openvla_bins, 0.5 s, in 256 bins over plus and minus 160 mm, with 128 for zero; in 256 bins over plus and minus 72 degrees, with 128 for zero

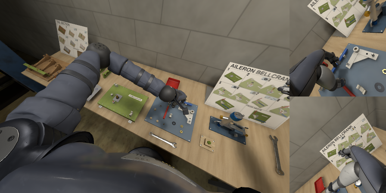R 486 -32 329, -49 -38 78, 87 -16 47, 96, tips 15 -12 123, 21 106 124, 4 106 125, -13 107 122, -28 104 102. L 203 48 603, 6 53 85, -83 50 -25, 40, tips 15 -19 124, 24 -75 125, 6 -74 125, -10 -40 66, -22 -39 59. Base. Head 17 56. Camera 613, 0 -56 -83

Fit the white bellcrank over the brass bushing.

128 128 128 128 128 128 255 128 128 128 128 128 128 128 128 128 128 128 128 128 128 128 204 151 131 128 142 149 107 128 128 128 128 128 128 128 128 128 128 128 128 128 128 128 128 128 128 128 128
